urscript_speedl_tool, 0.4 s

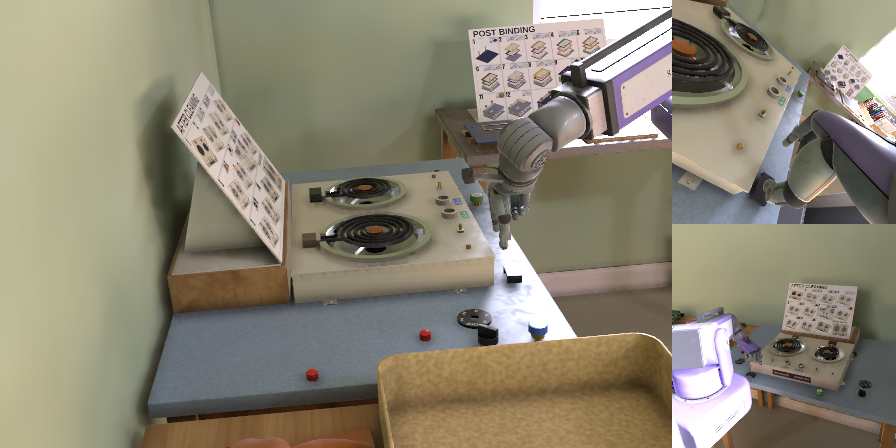R 250 580 1272, -1 100 1, 2 -1 100, 31, tips 15 13 122, 15 82 123, 6 36 87, -8 31 78, -18 32 70. Base. Camera 662, -3 39 92, 100 8 0

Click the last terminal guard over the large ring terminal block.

speedl(in_tool([-0.041, -0.031, 0.042, 0.00, 0.00, 0.00]), a=5)
rq_move(169)
set_thumb([0.000, 0.000, 0.000])
set_index([0.000, 0.000, 0.000])
set_middle([0.000, 0.000, 0.000])
set_ring([0.000, 0.000, 0.000])
set_little([0.000, 0.000, 0.000])
set_base([0.000, 0.000, 0.000])
